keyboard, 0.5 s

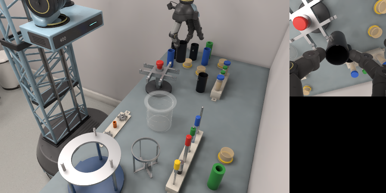R 176 485 969, 1 100 0, 77 -1 63, 43, tips 0 -35 176, 30 94 176, 0 31 178, -30 101 174. Base. Camera 746, 0 65 76, 100 0 0

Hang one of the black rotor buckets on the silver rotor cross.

> a70 f17 w36 q1 x15
